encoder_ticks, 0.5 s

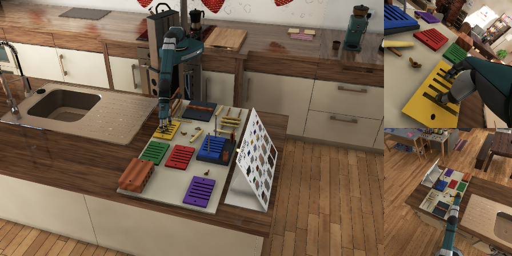R joints 49 68 51 21 16, 587 -579 39, 17 5 -98, 47 -88 3, 53, tips 15 12 125, 21 71 124, 4 88 125. Torso joints 717. Base. Camera 1867 -1603 1227, -58 56 -59, 70 71 -2
2610,2827,2629,2283,2225,53,15,12,125,21,71,124,4,88,125,717,0,0,2048

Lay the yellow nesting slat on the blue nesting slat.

2611,2814,2632,2291,2225,36,16,31,122,21,71,124,4,78,124,717,0,0,2048
